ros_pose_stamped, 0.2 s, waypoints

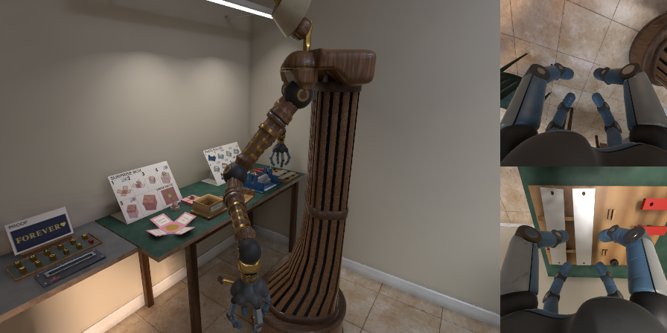R 125 -817 115, 1 2 -100, 25 -97 -2, 82, tips 0 -51 179, 51 0 179, 0 51 179, -51 0 178. L 256 737 -1, 0 0 -100, 52 -86 0, 59, tips 0 40 179, 39 0 179, 0 -39 179, -39 0 179. Base. Camera 190 1549 826, 8 -95 -30, -100 -8 0
right_pose: {position: {x: 0.1254, y: -0.8171, z: 0.1154}, orientation: {x: -0.992, y: -0.127, z: -0.004, w: 0.009}}
right_gripper: {position: 0.0822}
right_thumb: {thumb_x: 0.0000, thumb_y: -0.0509, thumb_z: 0.1785}
right_index: {index_x: 0.0509, index_y: -0.0001, index_z: 0.1790}
right_middle: {middle_x: 0.0001, middle_y: 0.0510, middle_z: 0.1789}
right_ring: {ring_x: -0.0514, ring_y: 0.0001, ring_z: 0.1784}
left_pose: {position: {x: 0.2564, y: 0.7374, z: -0.0015}, orientation: {x: 0.964, y: 0.268, z: -0.001, w: 0.001}}
left_gripper: {position: 0.0592}
left_thumb: {thumb_x: 0.0000, thumb_y: 0.0395, thumb_z: 0.1786}
left_index: {index_x: 0.0393, index_y: 0.0000, index_z: 0.1786}
left_middle: {middle_x: 0.0000, middle_y: -0.0393, middle_z: 0.1786}
left_ring: {ring_x: -0.0393, ring_y: 0.0000, ring_z: 0.1786}
base: {forward: 0.0000, left: 0.0000, turn_left: 0.000}

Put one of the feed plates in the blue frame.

right_pose: {position: {x: 0.1256, y: -0.8191, z: 0.0964}, orientation: {x: -0.992, y: -0.127, z: 0.001, w: 0.001}}
right_gripper: {position: 0.0827}
right_thumb: {thumb_x: 0.0000, thumb_y: -0.0511, thumb_z: 0.1786}
right_index: {index_x: 0.0512, index_y: -0.0001, index_z: 0.1791}
right_middle: {middle_x: 0.0001, middle_y: 0.0513, middle_z: 0.1789}
right_ring: {ring_x: -0.0517, ring_y: 0.0001, ring_z: 0.1785}
left_pose: {position: {x: 0.2568, y: 0.7383, z: -0.0025}, orientation: {x: 0.964, y: 0.268, z: -0.002, w: 0.002}}
left_gripper: {position: 0.0593}
left_thumb: {thumb_x: 0.0000, thumb_y: 0.0397, thumb_z: 0.1784}
left_index: {index_x: 0.0398, index_y: 0.0000, index_z: 0.1784}
left_middle: {middle_x: 0.0000, middle_y: -0.0393, middle_z: 0.1784}
left_ring: {ring_x: -0.0396, ring_y: 0.0000, ring_z: 0.1784}
base: {forward: -0.0001, left: 0.0009, turn_left: 0.000}
